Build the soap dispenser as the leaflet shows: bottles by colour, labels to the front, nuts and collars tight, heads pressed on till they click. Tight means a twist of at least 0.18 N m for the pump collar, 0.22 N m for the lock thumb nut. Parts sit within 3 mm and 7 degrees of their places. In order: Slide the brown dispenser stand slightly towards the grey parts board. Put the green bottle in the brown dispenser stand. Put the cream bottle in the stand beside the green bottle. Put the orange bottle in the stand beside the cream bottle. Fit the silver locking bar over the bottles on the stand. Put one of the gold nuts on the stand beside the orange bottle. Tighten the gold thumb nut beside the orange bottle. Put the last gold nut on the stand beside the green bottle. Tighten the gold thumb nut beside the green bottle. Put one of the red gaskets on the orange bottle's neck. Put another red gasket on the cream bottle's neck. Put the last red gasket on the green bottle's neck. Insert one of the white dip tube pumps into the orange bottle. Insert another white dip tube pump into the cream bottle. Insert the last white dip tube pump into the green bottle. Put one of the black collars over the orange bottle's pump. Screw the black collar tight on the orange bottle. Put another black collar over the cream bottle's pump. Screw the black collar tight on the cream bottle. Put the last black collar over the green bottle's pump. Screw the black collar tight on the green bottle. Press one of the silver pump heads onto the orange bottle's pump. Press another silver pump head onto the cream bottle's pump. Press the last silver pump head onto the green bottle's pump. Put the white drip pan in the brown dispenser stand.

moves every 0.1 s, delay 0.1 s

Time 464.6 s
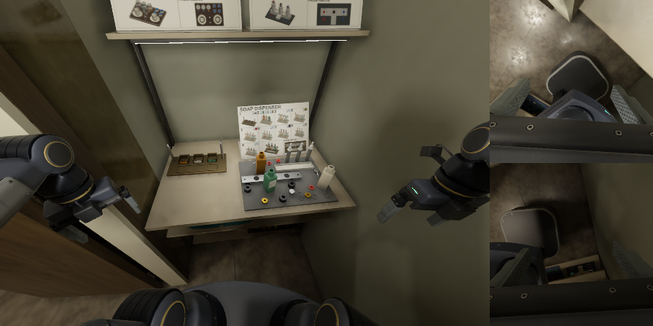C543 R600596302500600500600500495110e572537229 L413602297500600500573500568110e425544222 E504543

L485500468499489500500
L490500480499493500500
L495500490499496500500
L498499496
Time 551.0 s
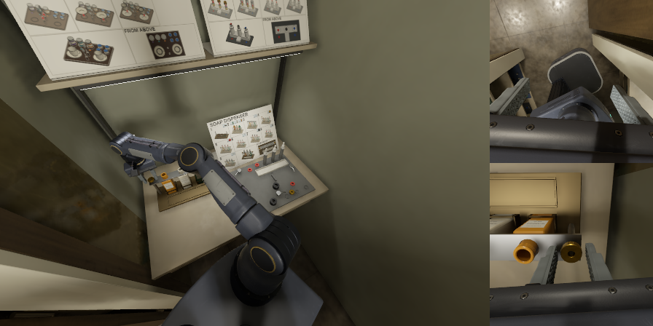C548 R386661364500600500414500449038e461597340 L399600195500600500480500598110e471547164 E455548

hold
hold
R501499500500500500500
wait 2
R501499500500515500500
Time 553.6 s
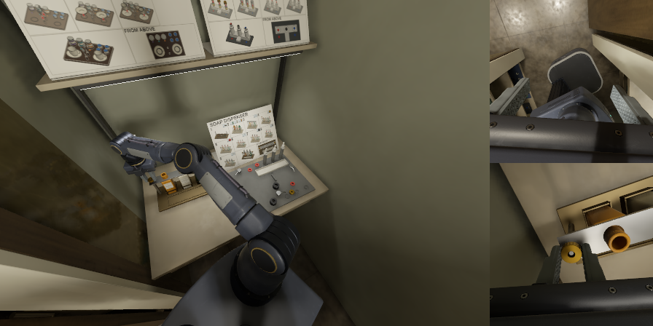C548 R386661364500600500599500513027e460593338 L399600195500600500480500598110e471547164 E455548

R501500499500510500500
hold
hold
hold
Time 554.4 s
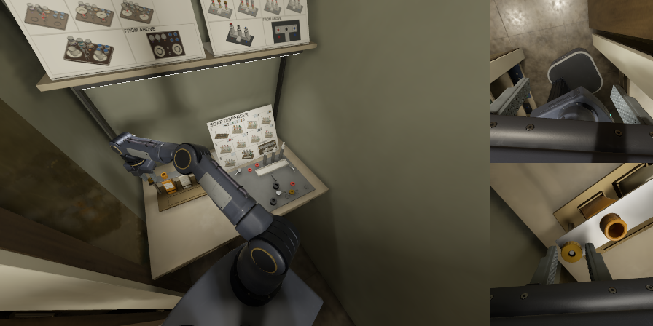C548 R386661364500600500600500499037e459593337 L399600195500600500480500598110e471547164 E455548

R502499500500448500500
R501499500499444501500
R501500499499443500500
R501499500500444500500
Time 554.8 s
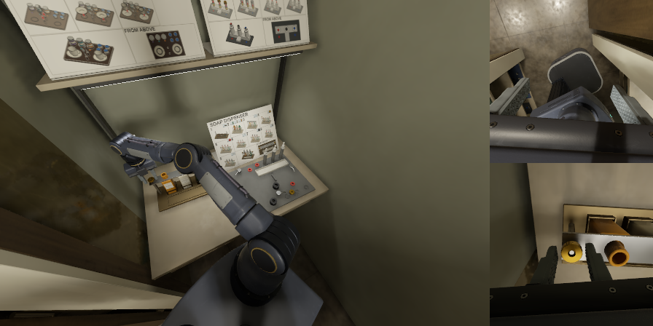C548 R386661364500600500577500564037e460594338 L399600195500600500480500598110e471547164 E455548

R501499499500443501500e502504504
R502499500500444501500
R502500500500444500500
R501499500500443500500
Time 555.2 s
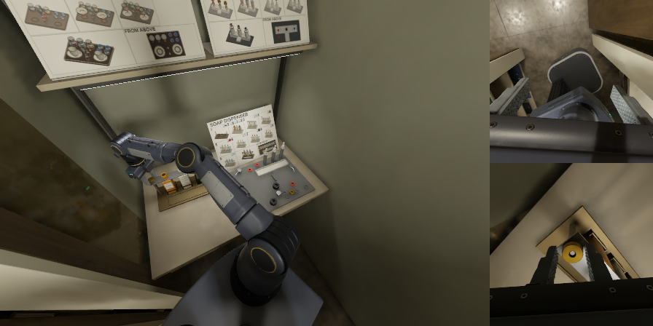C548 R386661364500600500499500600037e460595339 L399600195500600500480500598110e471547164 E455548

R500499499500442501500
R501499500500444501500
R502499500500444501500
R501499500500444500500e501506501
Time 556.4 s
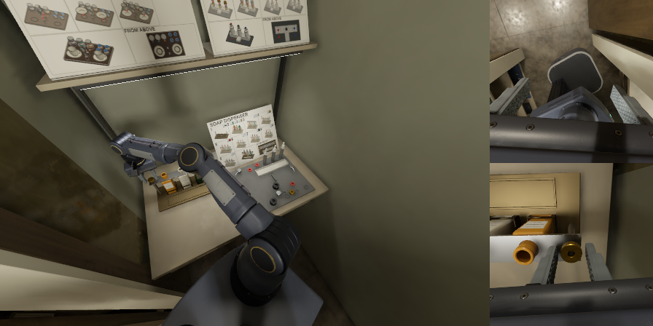C548 R386661364500600500414500449037e461597340 L399600195500600500480500598110e471547164 E455548

hold
hold
hold
hold
R501499500500515500500
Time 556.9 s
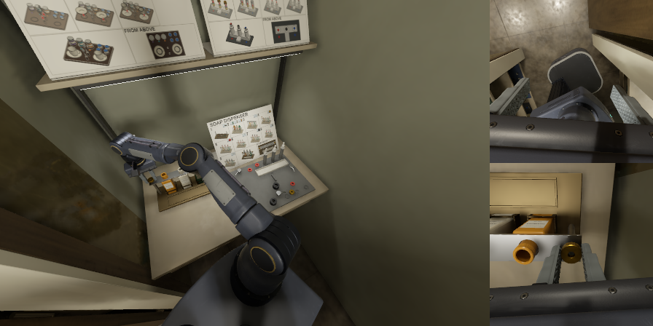C548 R386661364500600500414500449027e461597340 L399600195500600500480500598110e471547164 E455548

R501499500500532500500
R501499500500546500500e500501500
R501499500500553500500
R501499500500555500500
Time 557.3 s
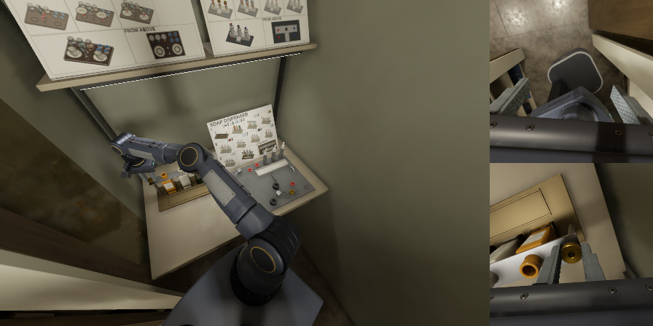C548 R386661364500600500400500504027e461597340 L399600195500600500480500598110e471547164 E455548

R501499500500556500500
R501499500500556499500
R501499500500557499500
R501499500500557499500e499501498
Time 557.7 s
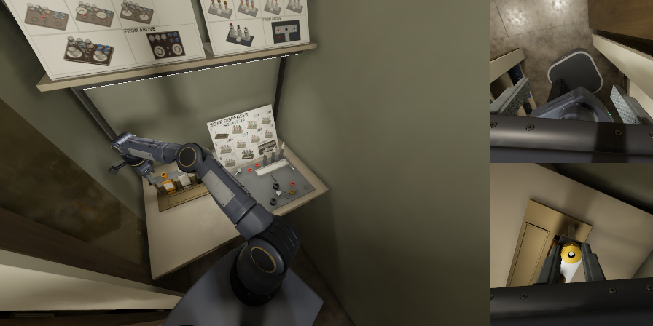C548 R386661364500600500433500574027e460596339 L399600195500600500480500598110e471547164 E455548

R501499499500557500500
R502499499500556500500
R502499499500557500500
R502499499500557499500
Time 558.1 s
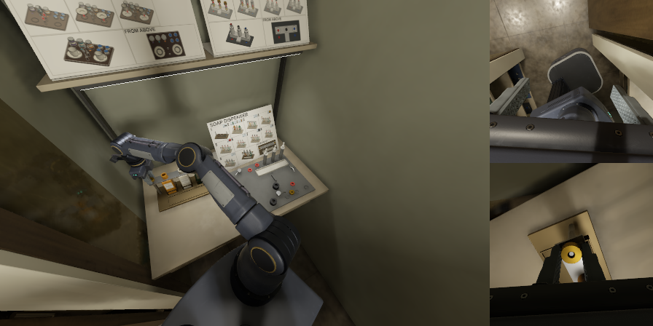C548 R386661364499600500506500600027e460595339 L399600195500600500480500598110e471547164 E455548

R502499499500558499500
R502499499500558499500
R501499499500557500500e499501499
R501499499500556500500
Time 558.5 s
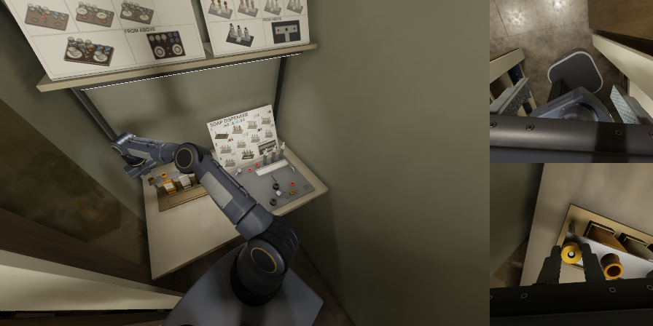C548 R386661364500600500570500572027e460594338 L399600195500600500480500598110e471547164 E455548

R501499499500556500500
R501499499500550499500
R501499499500541499515
R501499499500525500510
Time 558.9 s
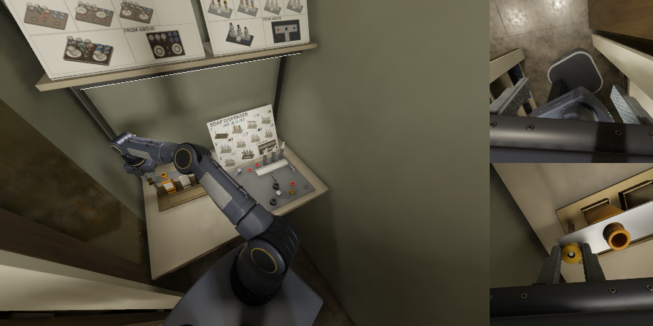C548 R386661364500600500600500506027e459593337 L399600195500600500480500598110e471547164 E455548

hold
hold
hold
hold
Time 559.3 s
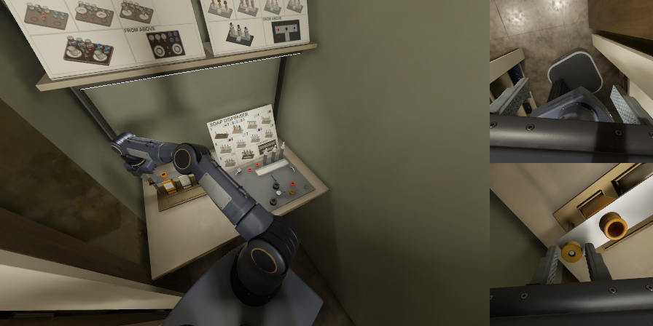C548 R386661364500600500600500491037e459593337 L399600195500600500480500598110e471547164 E455548

R502499500500497500500
R502499500500485500500
R501499500500469500500
R501499499500455500500
R501500499500448500500
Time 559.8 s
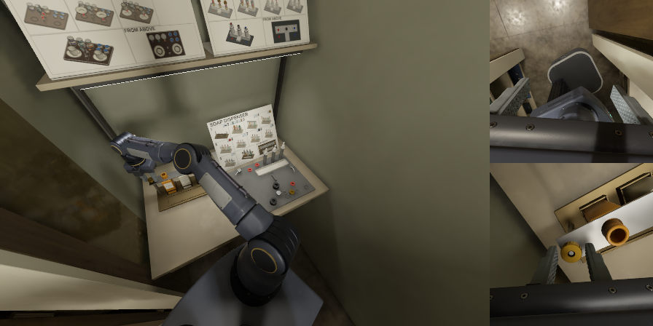C548 R386661364500600500599500513037e459593337 L399600195500600500480500598110e471547164 E455548

R502499500500445501500
R501499500500444501500e502505505
R501499500500442500500
R501500500500443500500
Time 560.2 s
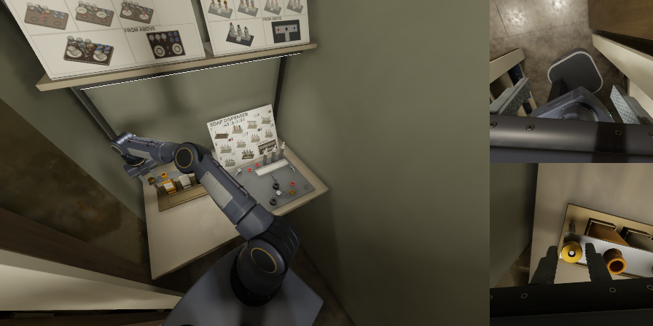C548 R386661364500600500564500577037e460594338 L399600195500600500480500598110e471547164 E455548

R502499500500443500500
R502499500500444501500
R501499499500443500500
R501499500500442500500
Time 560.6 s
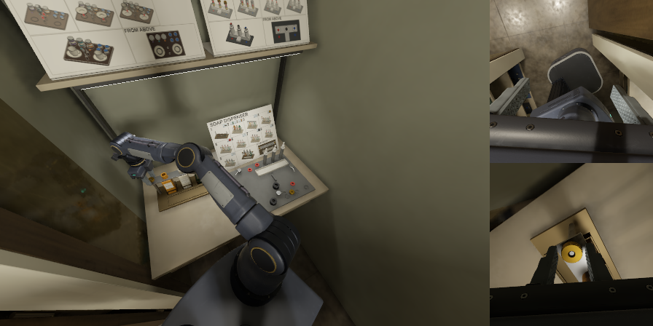C548 R386661364500600500479500598037e460595339 L399600195500600500480500598110e471547164 E455548

R501499499500443500500
R501499500500443501500e502505504
R501499500500443501500
R501500500500443500500
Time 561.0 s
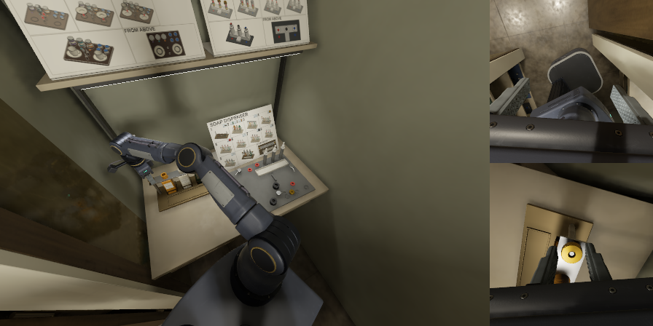C548 R386661364500600500420500560037e460596340 L399600195500600500480500598110e471547164 E455548

R502500500500444500500
R501499499500445500500
R501499500500450501500
R501499499500459501463
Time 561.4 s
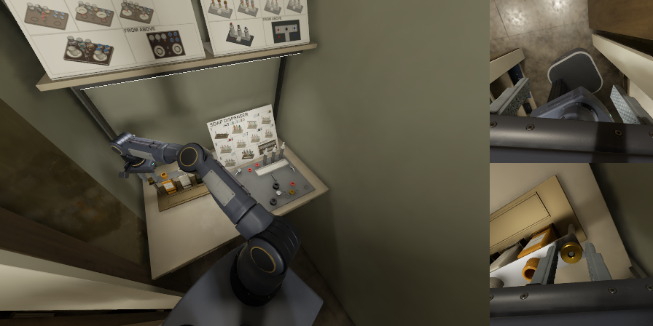C548 R386661364500600500401500485037e461597340 L399600195500600500480500598110e471547164 E455548

R502499500500475500500
R501499500500490500500
hold
hold
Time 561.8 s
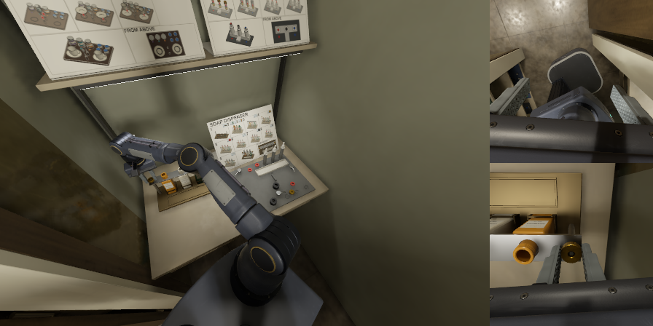C548 R386661364500600500414500449027e461597340 L399600195500600500480500598110e471547164 E455548

R501500500500500500500
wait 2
R501500500500516500500
R501500500500532500500
R501500500500545500500e501502501
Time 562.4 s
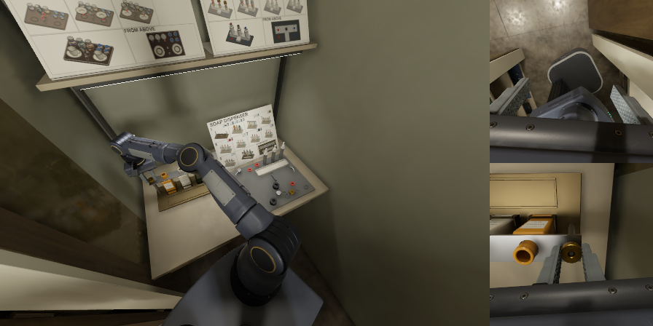C548 R386661364500600500411500455027e460597340 L399600195500600500480500598110e471547164 E455548

R501500500500552500500
R501500500500555500500
R501500500500557500500
R501500500500557499500
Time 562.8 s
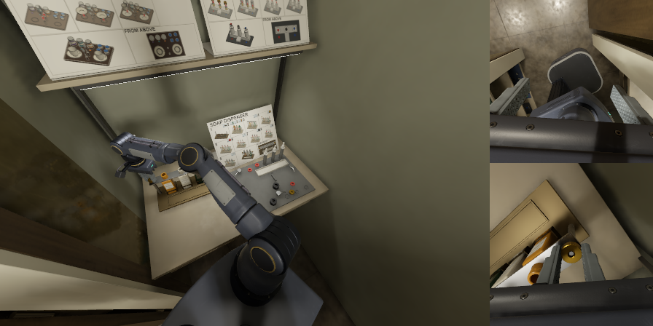C548 R386661364500600500403500523027e461597340 L399600195500600500480500598110e471547164 E455548

R501500500500556499500
R501500499500556500500
R501500499500557500500
R501500499500557499500e500501498
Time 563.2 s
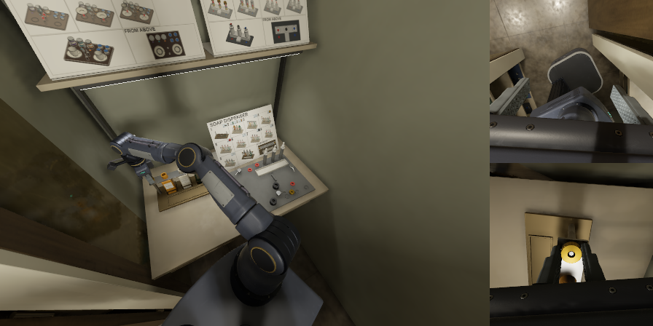C548 R386661364500600500457500590027e460595339 L399600195500600500480500598110e471547164 E455548

R502500499500557499500
R502500499500557500500
R502500499500558500500
R502500499500556499500
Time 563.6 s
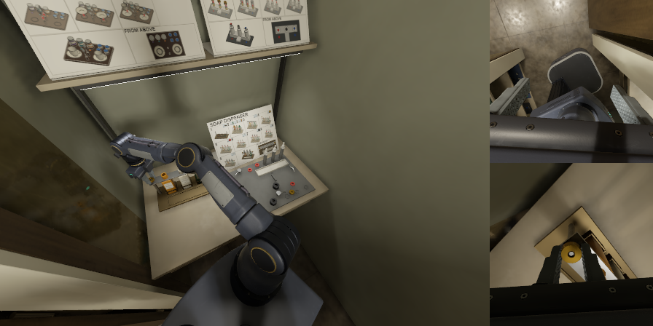C548 R386661364500600500527500596027e460595339 L399600195500600500480500598110e471547164 E455548

R501500499500557499500
R501500499500556500500
R501500499500555500500
R501500499500550500500e499501500
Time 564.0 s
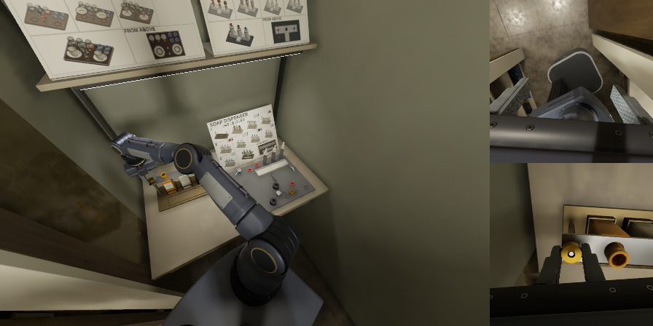C548 R386661364500600500592500540027e459593337 L399600195500600500480500598110e471547164 E455548

R501500499500542500515
R501500499500526500511
hold
hold
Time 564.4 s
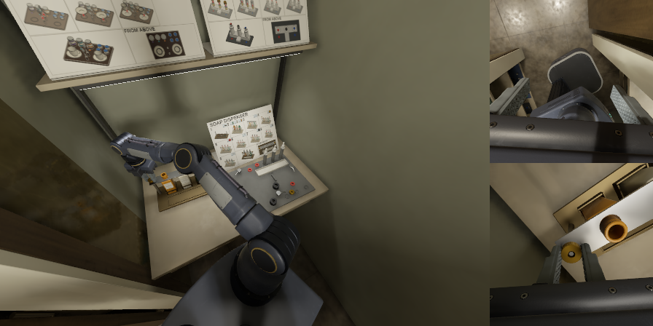C548 R386661364500600500600500493027e459593337 L399600195500600500480500598110e471547164 E455548

hold
hold
R502499500500497500500
R502499500500484500500
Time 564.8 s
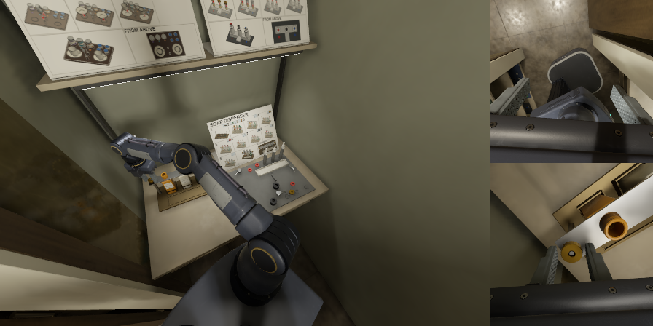C548 R386661364500600500600500491038e459593337 L399600195500600500480500598110e471547164 E455548

R501499500500469500500
R501499500500456500500
R501499499500448500500
R501499499500444501500
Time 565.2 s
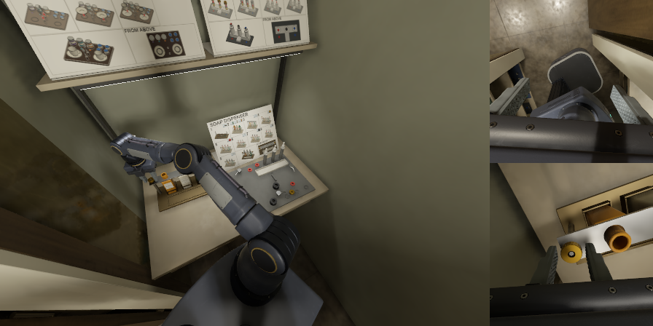C548 R386661364500600500592500538038e460594338 L399600195500600500480500598110e471547164 E455548

R501499500500444501500
R501499500500442500500
R502500500500444500500e500506503
R501500500500443500500
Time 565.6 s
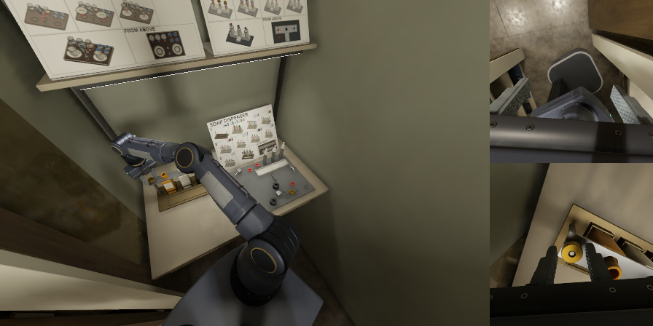C548 R386661364500600500546500589038e460594338 L399600195500600500480500598110e471547164 E455548

R502499500500443500500
R501498499500443500500
R501499500500443500500
R501500500500443501500
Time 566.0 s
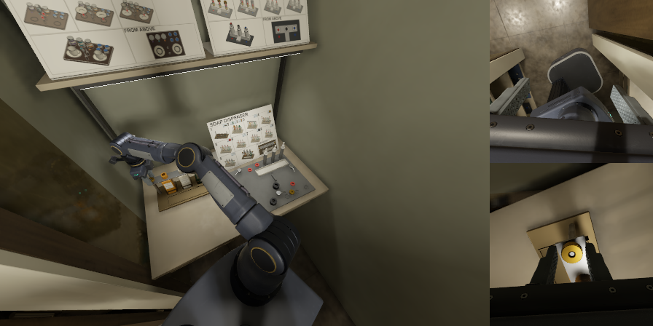C548 R386661364500600500469500595038e460595339 L399600195500600500480500598110e471547164 E455548

R501499500500443501500
R501499500500444500500e501506502
R501499499500443500500
R502500500500444500500
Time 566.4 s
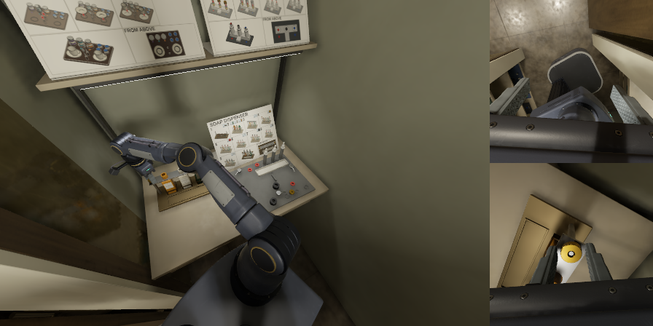C548 R386661364500600500410500543038e460596340 L399600195500600500480500598110e471547164 E455548

R502499500500444501500
R501499500500450500500
R501499500500459500463
R501500499500475500500
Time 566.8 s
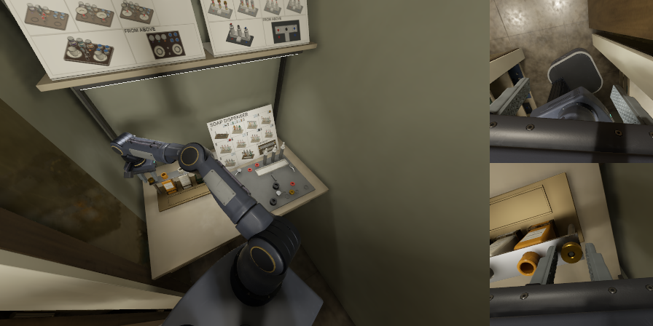C548 R386661364500600500405500469038e461597340 L399600195500600500480500598110e471547164 E455548

R501499500
hold
hold
hold
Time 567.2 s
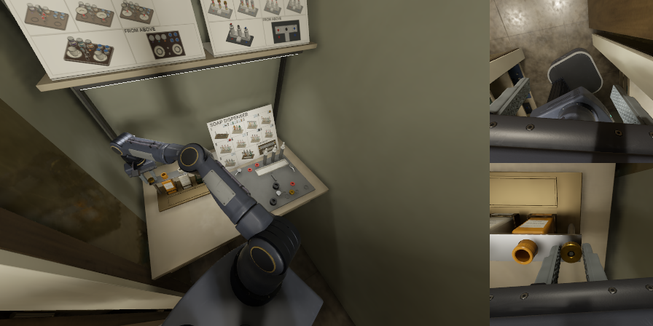C548 R386661364500600500414501449027e461598340 L399600195500600500480500598110e471547164 E455548

hold
hold
R501499499500515500500
R501499499500532500500
R501499499500546500500
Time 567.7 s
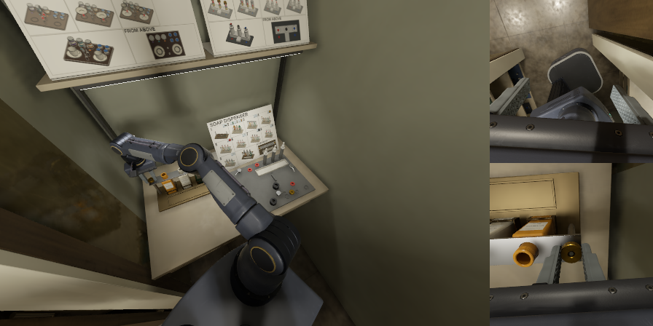C548 R386661364500600500405500468027e460597340 L399600195500600500480500598110e471547164 E455548

R501499499500552500500e500501500
R501499499500555500500
R501500499500556500500
R501500499500557500500
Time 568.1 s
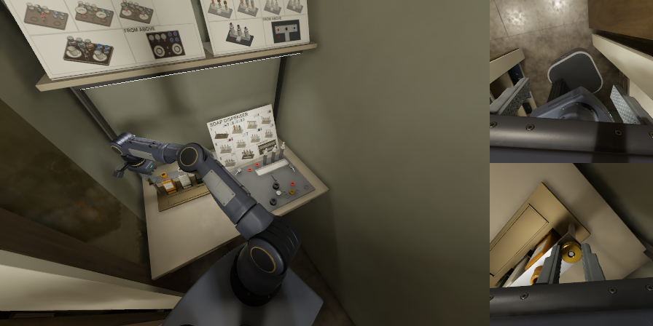C548 R386661364500600500405500532027e461597340 L399600195500600500480500598110e471547164 E455548

R501500499500557500500
R501500499500557499500
R501500499500556499500
R501500499500558500500e499500500
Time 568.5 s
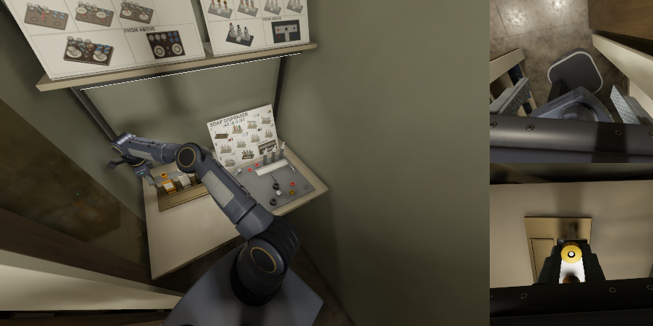C548 R386661364500600500467500594027e460595339 L399600195500600500480500598110e471547164 E455548

R501500499500557500500
R501500499500558500500
R501500499500557500500
R501500499500557500500
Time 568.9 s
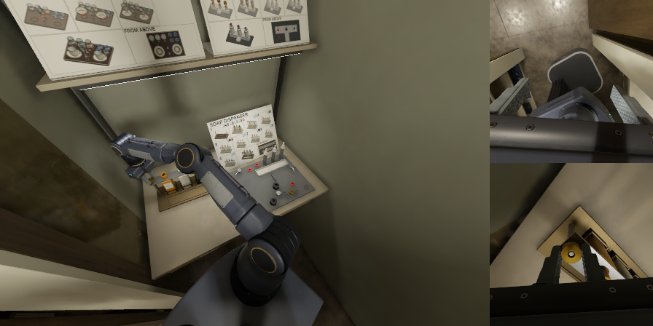C548 R386661364500600500537500593027e460595339 L399600195500600500480500598110e471547164 E455548

R501500499500556500500
R501500499500556500500e499500499
R501500499500556500500
R501500499500551500500
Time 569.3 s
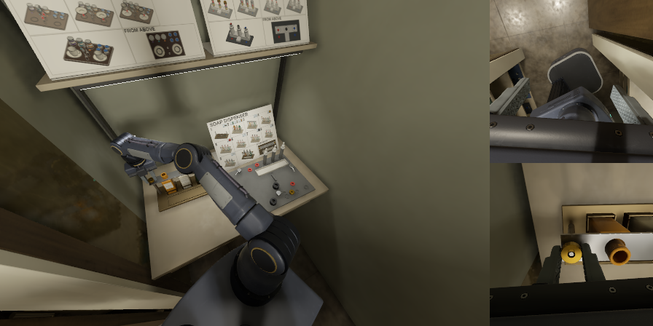C548 R386661364500600500595500530027e459593338 L399600195500600500480500598110e471547164 E455548

R501500499500541500515
R501500499500524500511
R501500499500510500500
hold
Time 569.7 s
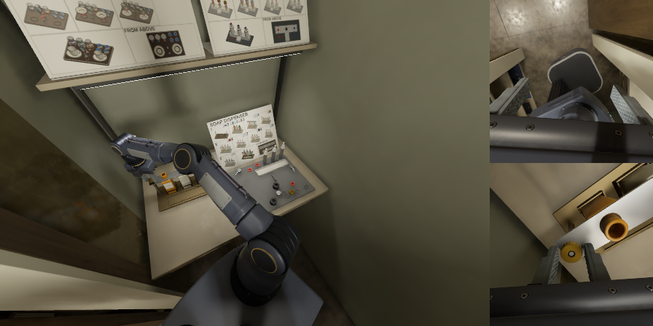C548 R386662364500600500600500492041e459593337 L399600195500600500480500598110e471547164 E455548

hold
hold
R501498500500497500500
R501499500500484500500
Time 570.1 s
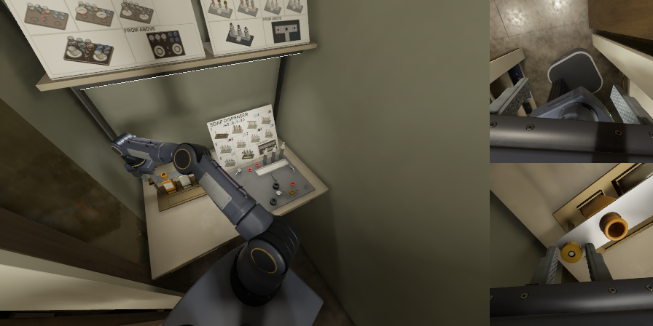C548 R386662364500600500600500491038e459593337 L399600195500600500480500598110e471547164 E455548

R501499500500469500500
R502499500500456500500
R502499500500448500500
R501499500500444500500e503505503
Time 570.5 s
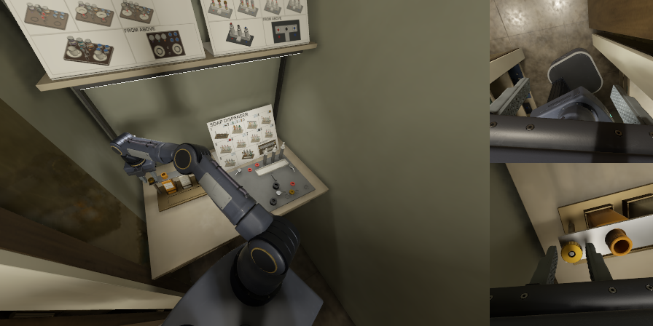C548 R386661364500600500589500547038e459593337 L399600195500600500480500598110e471547164 E455548

R501500499499443500500
R501500500499443501500
R502499500500444501500
R502498500500444501500
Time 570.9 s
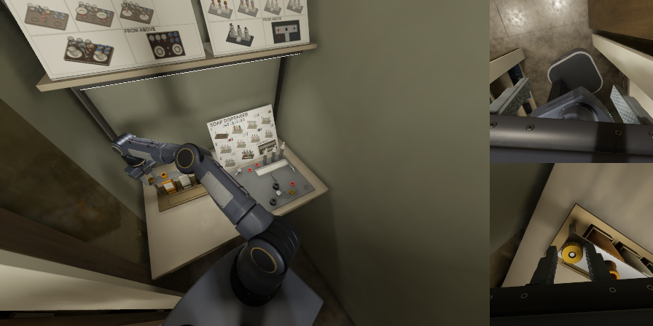C548 R386662364500600499537501593038e460595338 L399600195500600500480500598110e471547164 E455548

R501499499500444500500
R501500500500442500500
R501499500500443501500e500505503
R501499500500443501500
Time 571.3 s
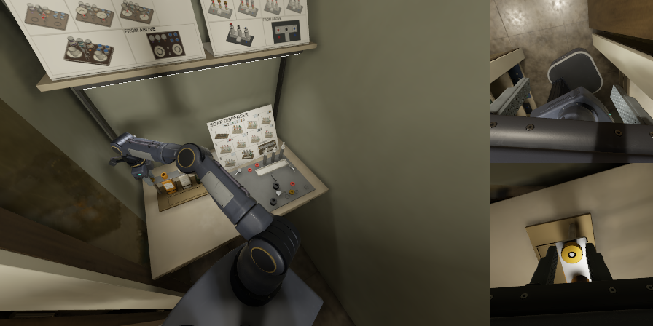C548 R386662364500600500459501591038e460596339 L399600195500600500480500598110e471547164 E455548

R501499499500444501500
R501500499500443500500
R501499500500444500500
R501500500500443501500
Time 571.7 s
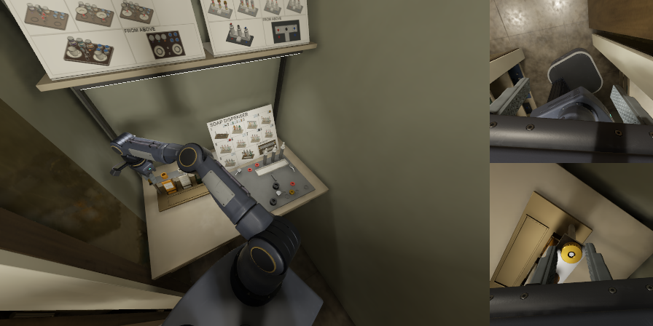C548 R386662364500600500406501534038e460597340 L399600195500600500480500598110e471547164 E455548

R501499500500444501500
R502499500500450501500e501503503
R501499499500459500463
R502499500500475500500
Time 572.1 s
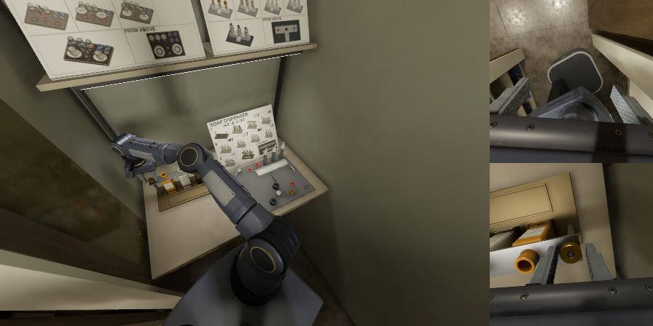C548 R386662364500600500408500462038e461598340 L399600195500600500480500598110e471547164 E455548

hold
R501499500
R501499500500500501500
hold
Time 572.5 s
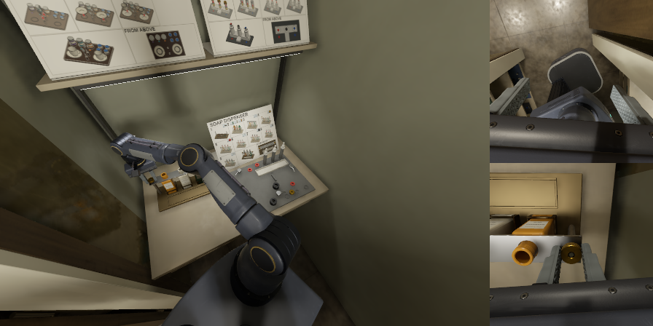C548 R386662364501600500414500449027e461598340 L399600195500600500480500598110e471547164 E455548

hold
hold
R501499500500516500500
R501499500500532500500
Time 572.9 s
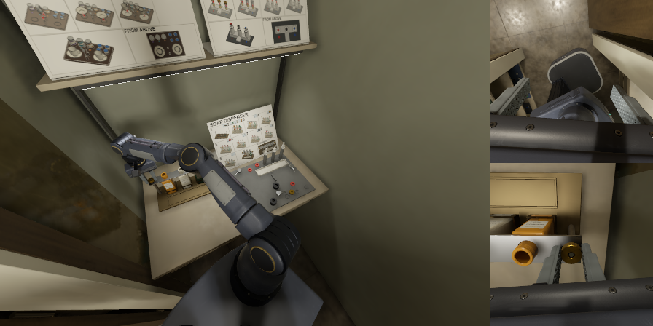C548 R386662364500600500414500449027e461598341 L399600195500600500480500598110e471547164 E455548

R501499500500546500500
R501499500501552500500e499500500
R501499500501556499500
R501499500500557499500
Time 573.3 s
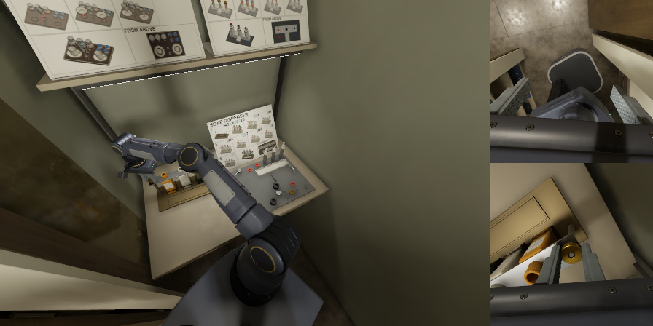C548 R386662364500600500401500514027e461597340 L399600195500600500480500598110e471547164 E455548

R501499500500556500500
R501499500500557500500
R502499500500556499500
R502499500500557499500
